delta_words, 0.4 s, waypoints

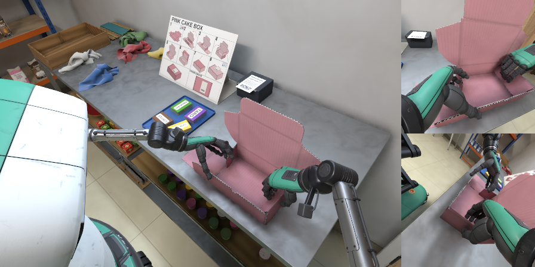R 154 662 370, -1 100 1, -76 -1 65, 25, tips 15 29 123, 21 70 125, 4 69 125, -12 69 121, -28 68 109. L -2 642 494, 51 71 -49, -71 2 -71, 93, tips 15 9 124, 21 -94 125, 10 -104 124, -14 -94 121, -27 -91 109. Base. Camera 1510, -7 71 70, 99 10 0

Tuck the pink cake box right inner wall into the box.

R right 2 near 1 ccw 1 close 18t500505499i500493499m500496499r500500500l500497500 L left 1 down 7 near 1 tipnear 1 tipleft 1 close 15t500498501i500500500m494505501r502503500l499499500 B500500500
